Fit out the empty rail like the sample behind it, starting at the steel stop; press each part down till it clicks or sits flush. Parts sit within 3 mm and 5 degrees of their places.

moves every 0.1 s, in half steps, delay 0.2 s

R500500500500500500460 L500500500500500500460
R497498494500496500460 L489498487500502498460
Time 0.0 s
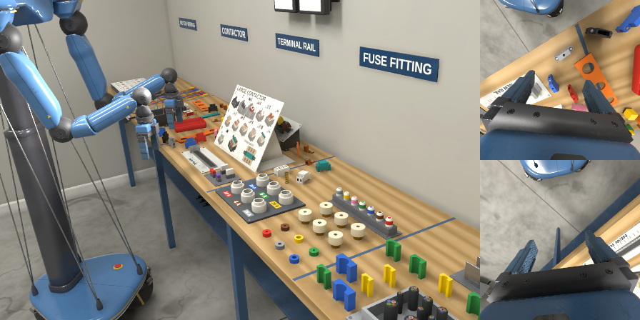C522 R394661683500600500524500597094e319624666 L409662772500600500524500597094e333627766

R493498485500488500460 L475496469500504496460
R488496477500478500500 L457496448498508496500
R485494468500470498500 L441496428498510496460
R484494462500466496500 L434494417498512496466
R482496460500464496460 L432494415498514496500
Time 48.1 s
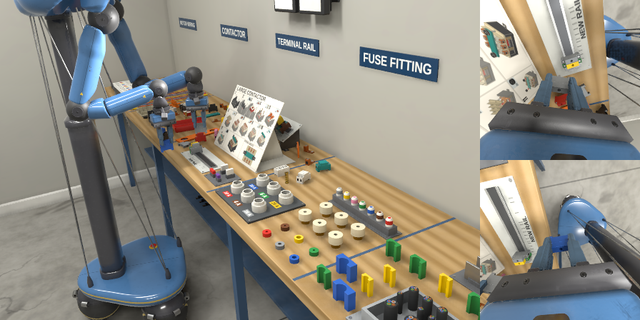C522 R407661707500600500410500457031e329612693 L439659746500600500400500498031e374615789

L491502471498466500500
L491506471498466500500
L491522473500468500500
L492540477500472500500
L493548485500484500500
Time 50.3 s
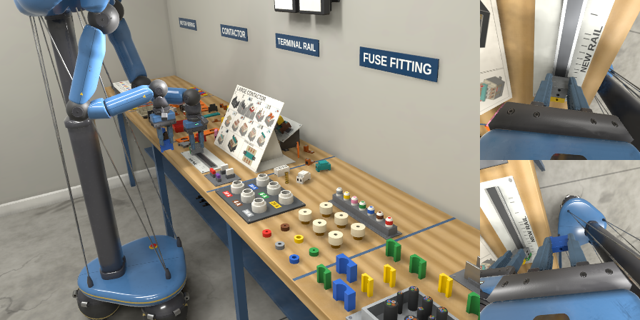C522 R407660707500600500410500457031e329612693 L435679737499600501409499458031e374615786

L500528500
L502516498
L502504498
R504500498 L500500498
hold
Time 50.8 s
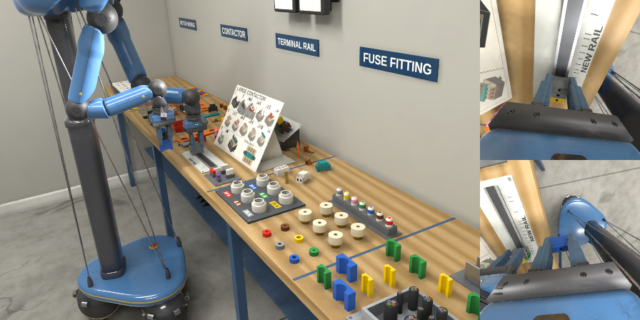C522 R407661707500600500410500457031e329612693 L435680737499600501409500458031e374615786

hold
hold
L500500500
hold
hold
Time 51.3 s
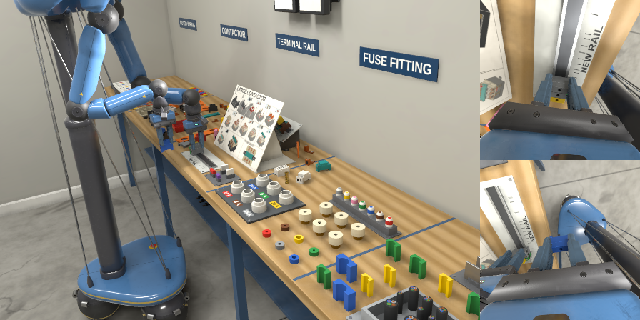C522 R407660707500600500410500457031e329612693 L435680737499600501409500458031e373615786

hold
hold
hold
hold
hold
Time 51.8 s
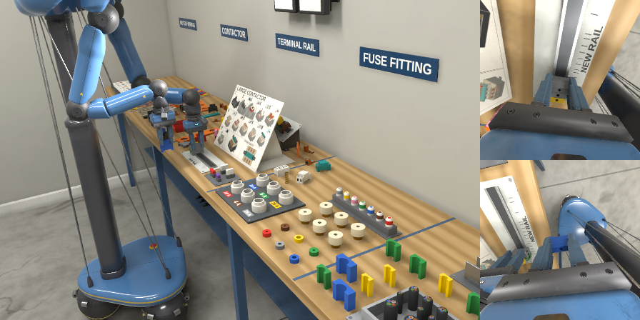C522 R407661707500600500410500457031e329612693 L435680737499600501409500458031e373615786

L500498500500500500510
L500500500
hold
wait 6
L500486500
L502464496
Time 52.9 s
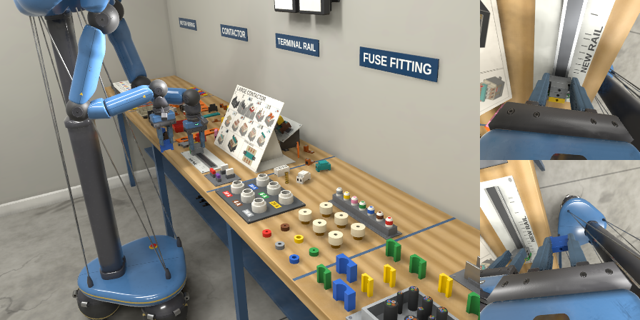C522 R407661707500600500410500457031e329612693 L435680737499600501409500458041e373615787

L500452498500510502500
L497452506498524504518
L495466512498534504500
L493486513498536504500
L491498513496536504500
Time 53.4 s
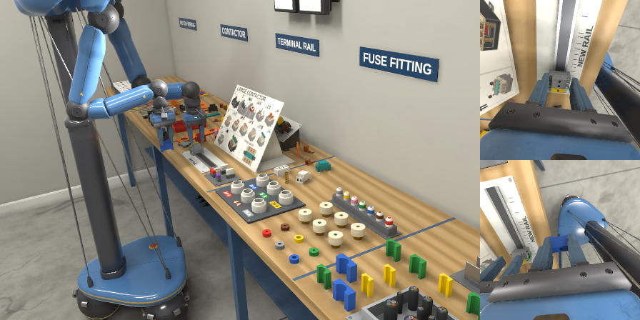C522 R407661707500600500410500457031e329612693 L435669738497600500404498473042e373615787

L493500513496536504500
L493500511496536502500
L493500511496536502500
L493500511496536502500
L495500512494536501500
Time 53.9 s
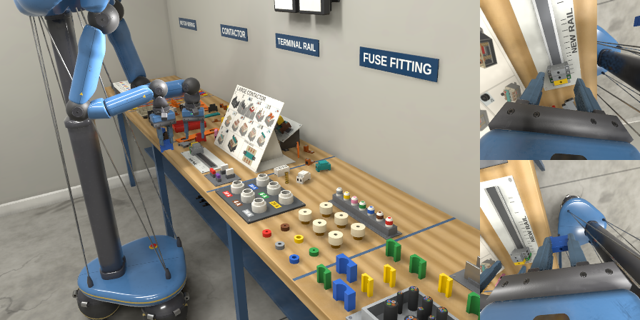C522 R407661707500600500410500457031e329612693 L433669741495600497400495505059e371616790

L495500512494536503500
L493498511496536504500
L493498511496536502500
L493500511494536501500
L493500509494536501500
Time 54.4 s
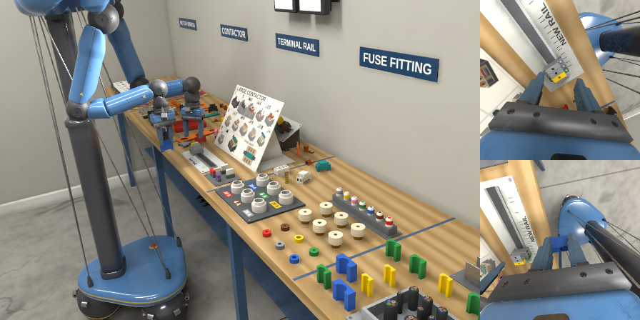C522 R407661707500600500410500457031e329612693 L431668745491599495410494543059e370617792

L495500510494536499500
L495500510492536499500
L495498510492536501500
R514498503 L495498510494536501500
R538498506 L493500509494536499500
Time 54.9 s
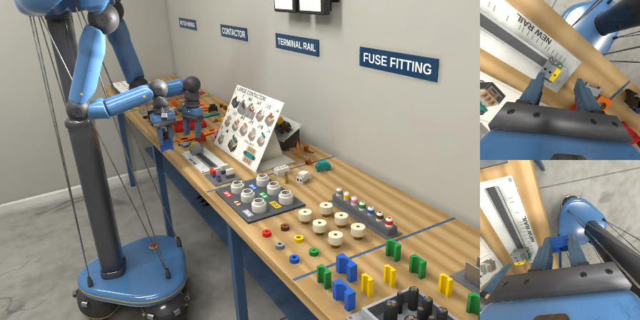C522 R407661707500600500410500457031e329612693 L429668748488599491430498572059e369618794

R563500510 L493500509492536499500
R583500514 L495500510492536501500
R583500514 L497500510492536499500
R565500512 L497500510492536499500
R537498508 L495498508492536499500
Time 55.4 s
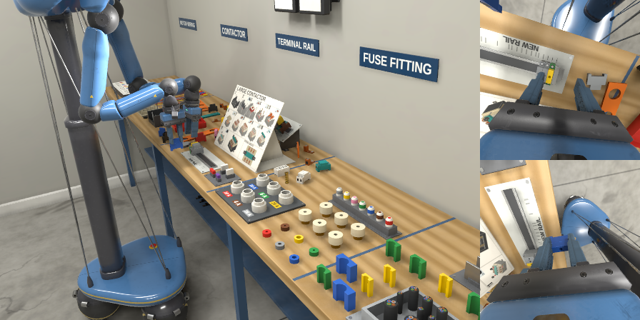C522 R422660710500600500410500457031e348618696 L428668750485598489456503590059e367618796

L493498507490534499500
L491498507490534499500
L491498507492536499500
R500500500 L495500508492536497500
L497500508490534497500
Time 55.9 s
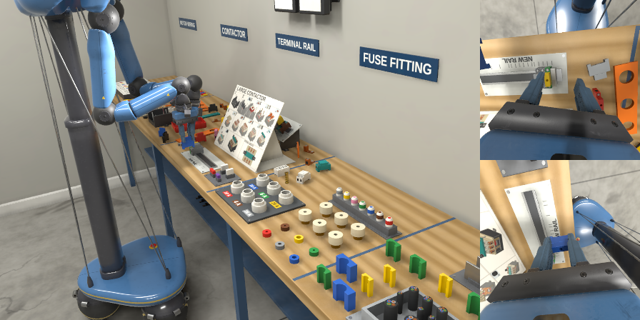C522 R429660711500600500410500457031e352619697 L426668752482597486489512599059e367618797

L497500508490534499500
L495498510490536499500
L495498510488536497500
L493498507488534497500
L493498507490534497500
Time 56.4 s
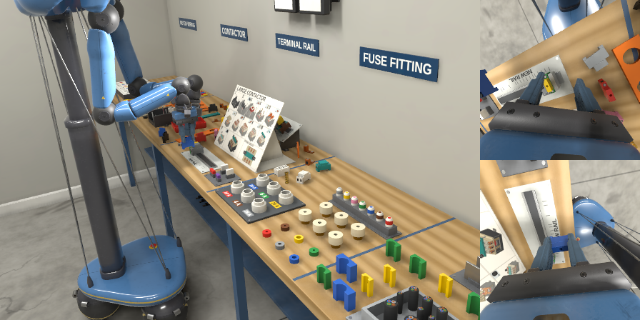C522 R429661711500600500410500457031e353619697 L425668755478596483527523594059e366619798

L495500508490536497500
L495500508488534497500
L495500508488534497500
L495500508488534497500
L495500510486534497500
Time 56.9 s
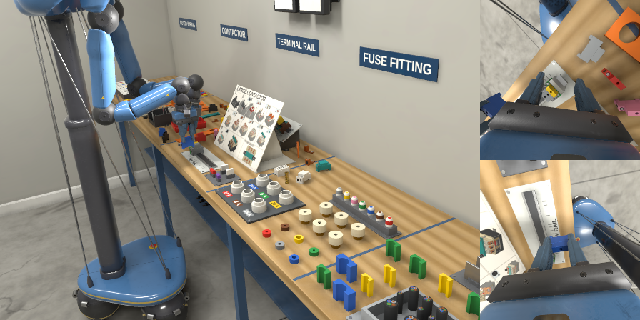C522 R429661711500600500410500457031e352619697 L424668757475595481554530579059e365619799

L493498509486534495500
L493498507488534495500
L495500508488534497500
L495500510486534497500
L495500510486534495500
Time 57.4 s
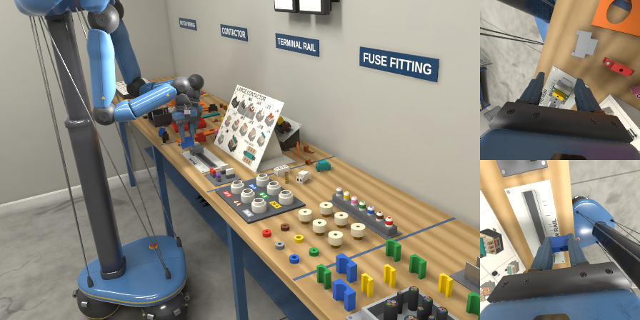C522 R429661711500600500410500457031e352619697 L422668759472593478578536552059e364619800

L495500510486534495500
L495498510486534495500
L493500509486532495500
L493500509485532492500
L493500509485532492500
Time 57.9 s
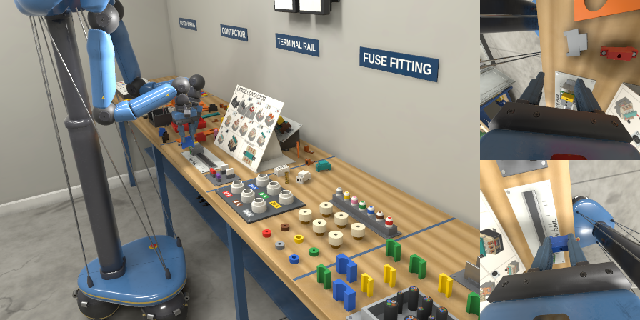C522 R429661711500600500410500457031e352619697 L421668762468591475592536515059e364619801

L495500510485532492500
L495500510483532490500
L495500510483532490500
L493500511483530490500
L493500511485530488500
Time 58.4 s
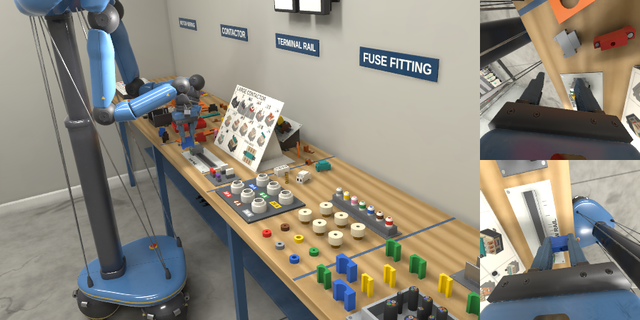C522 R429661711500600500410500457031e352619697 L419668765467590470594528481059e361620803

L493502511485532488500
L493502511483530488500
L495500514483530488500
L495500514483530488500
L493502513483530486500
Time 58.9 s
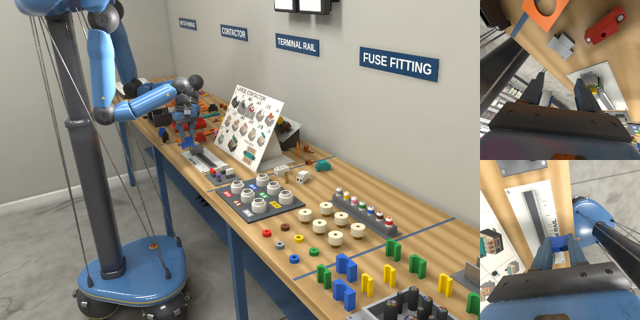C522 R429661711500600500410500457031e352619697 L417668768468588465586512450059e358620804

L490502515485530486500
L492500515485530486500
L493500511487526489500
L493502509491520493500
L495502508494512495500
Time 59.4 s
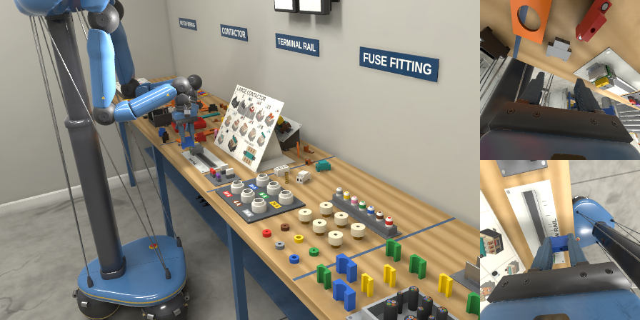C522 R429661711500600500410500457031e352619697 L416669771468587462570494429059e355621805

hold
hold
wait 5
L502498500
hold
hold
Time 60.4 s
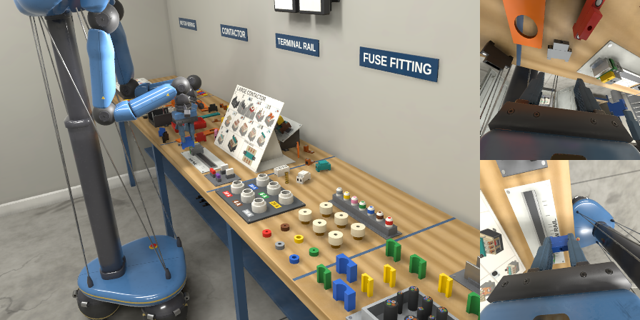C522 R429661711500600500410500457031e352619697 L415669773468586461565490425059e354621805

hold
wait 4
L498518500501502508500
L496536500505504515500
L496544500505504515500
L498546502505504511500
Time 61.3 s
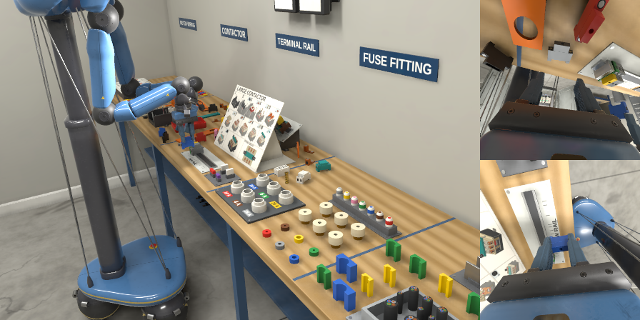C522 R429660711500600500410500457031e352619697 L415674773461585463564496423059e357620805

L498544502503502506500
L500540500
L498536500
L498532500
L500520500
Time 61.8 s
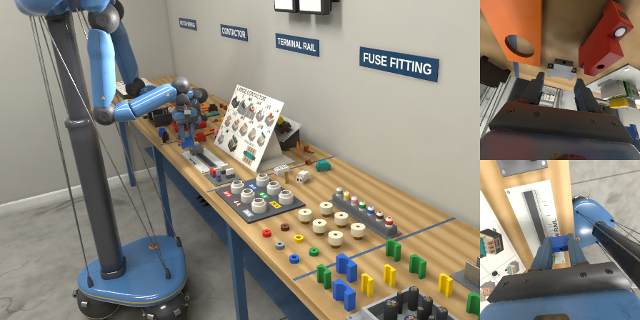C522 R429661711500600500410500457031e352619697 L414685773457583465563500422059e362620804

hold
hold
L502502500500500498460
L502502500500500498460
L502502500500500500460
hold
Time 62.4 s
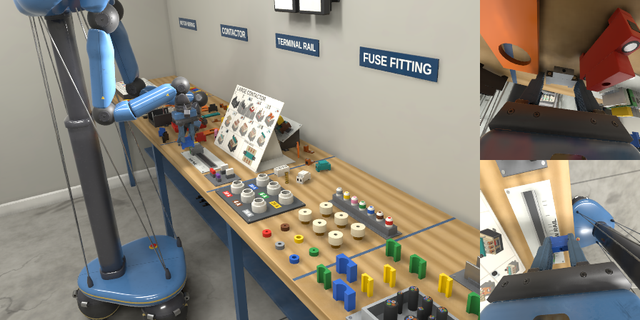C522 R429661711500600500410500457031e352619697 L414687773457584466563500422054e362620804

L500502500500500500490
L500502500500500500490
L500502500500500500490
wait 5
L502480500498500496500
L502456500497498492500
L504428498493496485500
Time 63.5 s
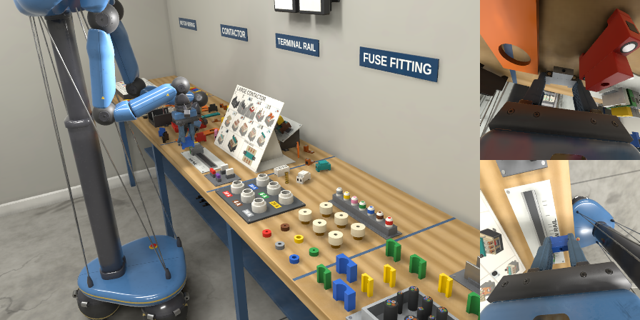C522 R429661711500600500410500457031e352619697 L414685773458584465563499422053e361620804

L504412500494494479500
L501422510504492480500
L500444518517490486500
L504472524527488489500
L503496528531488491500
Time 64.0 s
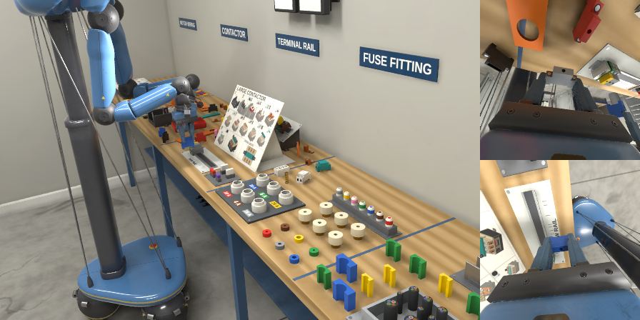C522 R429660711500600500410500457031e353619697 L415665776477592468568492427053e351621806

L503504528531490491500
L501504528533490491500
L499502530533488491500
L499500530533488491500
L501500530531488491500
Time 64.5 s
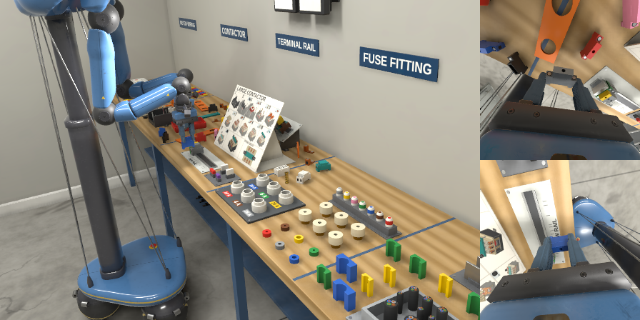C522 R429661711500600500410500457031e353619697 L416666783486599493575506434053e348621806

L501502530531488491500
L501502530533488489500
L501500530531488489500
L501498530531490489500
L499498530531490489500
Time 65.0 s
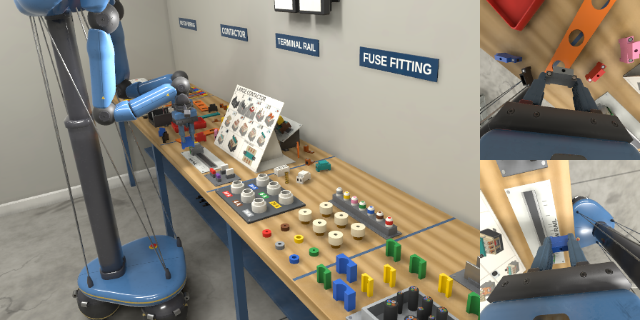C522 R429661711500600500410500457031e352619697 L416666791494597523583517447053e346621807

L499498528531488487500
L501498530531488487500
L501498530529490487500
L501498528528490483500
L501498528528492481500
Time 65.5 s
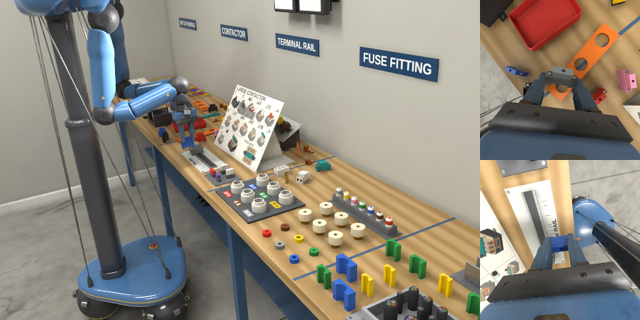C522 R429661711500600500410500457031e352619697 L416666801503585553591520464053e345621808

L501496528528492479500
L501496528526492478500
L501496526526494478500
L501500526526496476500
L502512524524496478500
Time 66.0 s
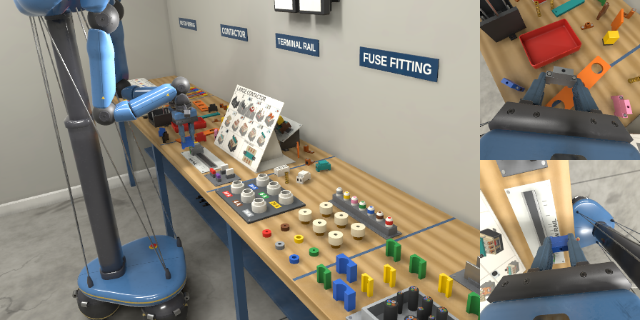C522 R429661711500600500410500457031e352619697 L417665808514566574596508474053e343620810

L500540518518496484500
L499564510511498489500
L500564504
L500550500
L500528500
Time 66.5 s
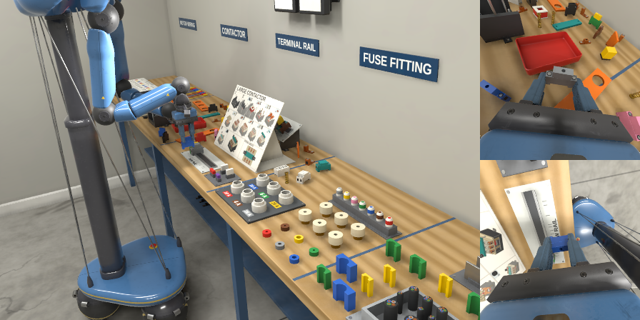C522 R429661711500600500410500457031e352619697 L417677812520554582597500476053e344621809

hold
hold
hold
hold
hold
hold
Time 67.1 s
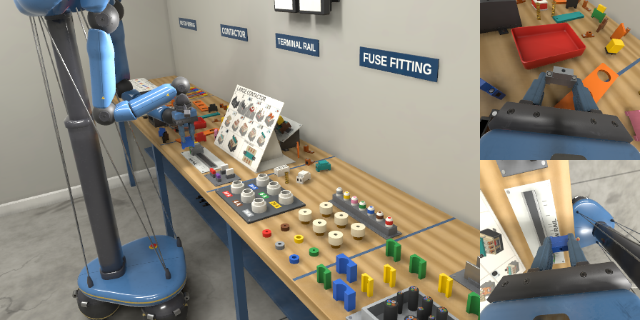C522 R429661711500600500410500457031e352619697 L417680812520555581597500476053e345621809

L500510500500498500500
L498518500
L500518500
L500516500
L500514500
L500512498
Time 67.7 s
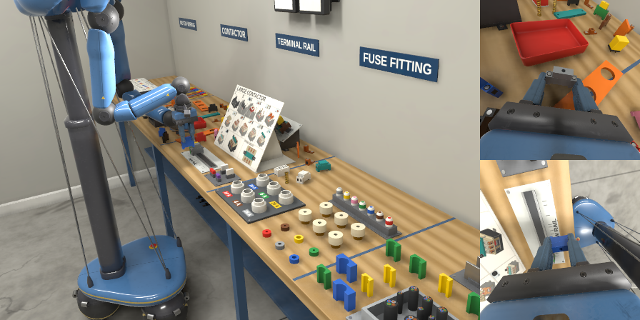C522 R429660711500600500410500457031e352619697 L417684812519555582597500477053e346621808

L500512500
L500512500
hold
hold
L497502506
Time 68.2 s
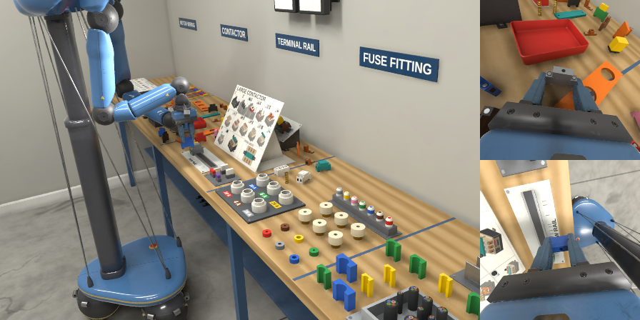C522 R429661711500600500410500457031e352619697 L417684812520553582598498478053e347621807

L493494513
L488494523
L487500527
L492508519
L495512506
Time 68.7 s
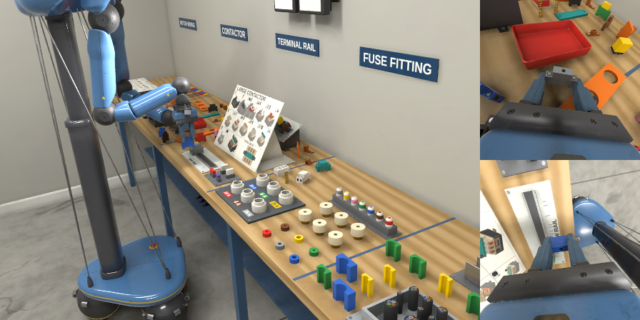C522 R429661711500600500410500457031e353619697 L415684817519555581597500477053e343621810

L500510500
hold
L500500498
hold
L500500500498500500512
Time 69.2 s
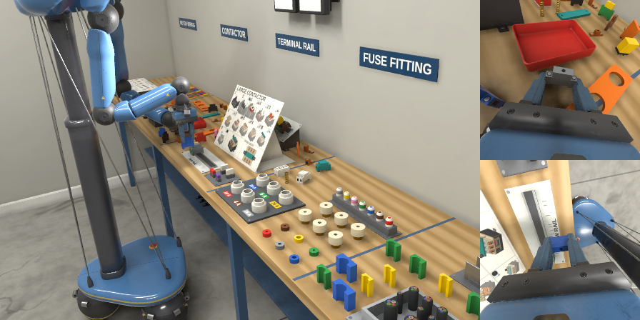C522 R429661711500600500410500457031e352619697 L415686817519555581597500477053e343620810

hold
hold
hold
L500496500
L500480500
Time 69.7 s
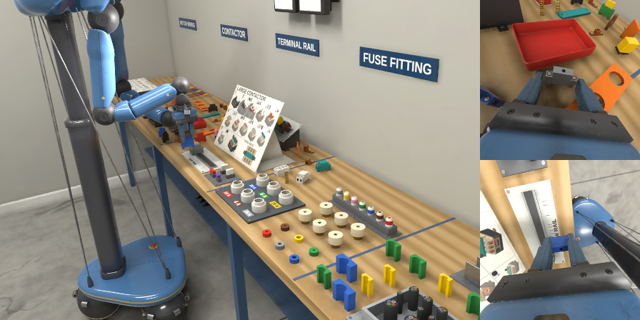C522 R429661711500600500410500457031e352619697 L415686817519555581597500477065e343620810

L500458502
L498434502
L498420502496500502475
L500436502485500505500
L502460504475500506500
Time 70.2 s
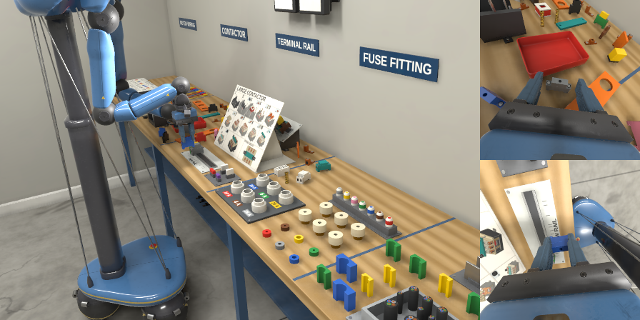C522 R429661711500600500410500457031e353619697 L414670817518559579597500477065e338620813

L501484506469500507500
L502500504467500507500
L502506504469500507500
L502506502469500507500
L500506502467500509500
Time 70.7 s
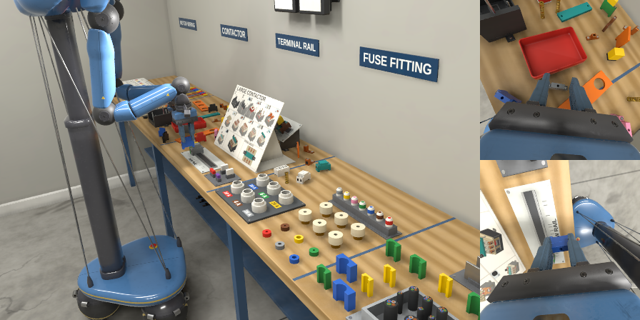C522 R429661711500600500410500457031e352619697 L415668818514578560597500477040e332619813

L500506502467500509500
L502504502467500507500
L502504502467498507500
L500504502467498507500
L500502502467500507500
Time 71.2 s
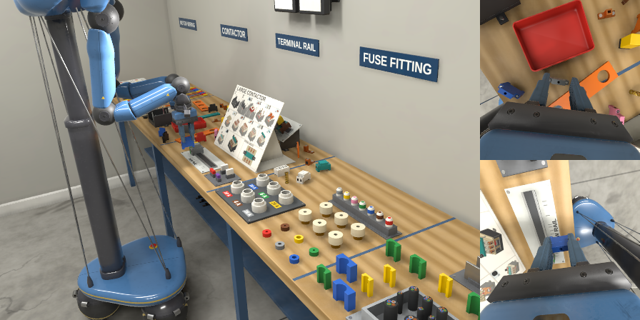C522 R429661711500600500410500457031e352619697 L415670819506595529598500478040e331619808

L500502502469500507500
L500502502471500507500
L500500500475500506500
L500500500482500504500
hold
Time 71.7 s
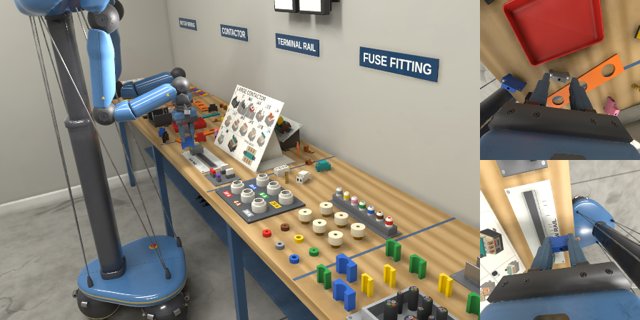C522 R429661711500600500410500457031e352619697 L415670819501600504597500478040e336620804

hold
hold
hold
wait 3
R519500488 L500514502
R541500474 L500528502500502502500
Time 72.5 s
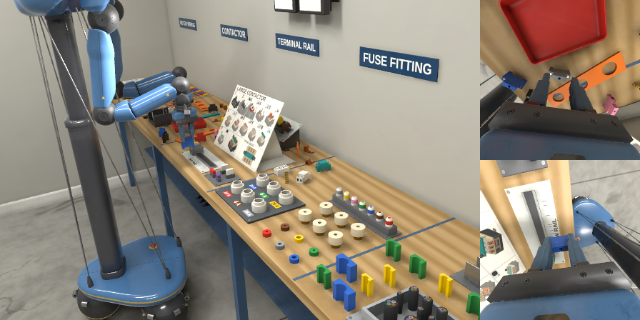C522 R429661711500600500410500457031e352619697 L415670819500600500597500478040e337620804

R562498462 L500534500
R579498453 L502534500
R585500448 L502530500
R586500446 L500524500
R584498446 L500514500
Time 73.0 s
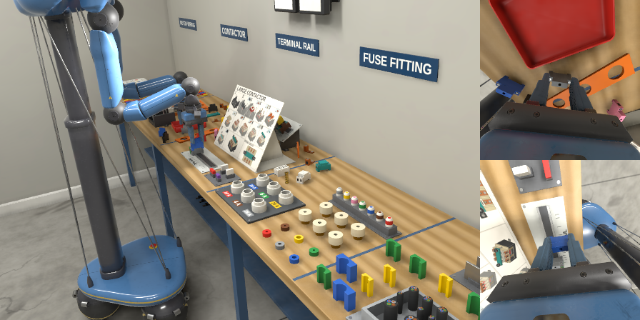C522 R447661700500600501410500457031e370621700 L415679820499600500597501477040e337620804

R579498449 L498504498498500500460
R564498460
R543498472
R521498486
hold
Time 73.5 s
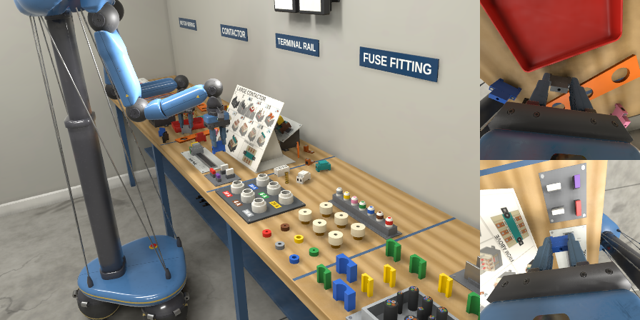C522 R465661689500600500410500457031e389618697 L415681819499600499597500477034e337620804

hold
hold
hold
L500496500
L500478500
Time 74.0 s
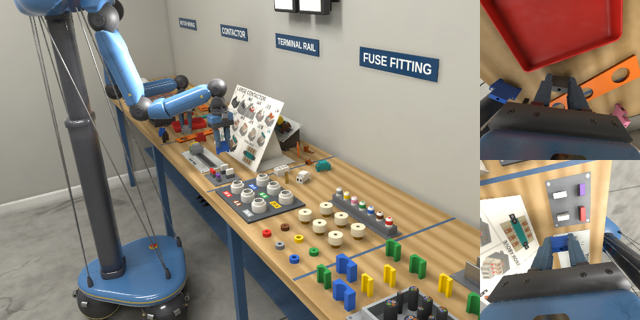C522 R467660688500600500410500457031e389618697 L415681819499600499597500477031e337620804

L500454500
L500426500500498500500
L500410496500494500500
L501428486500482500500
L504456476500470502500
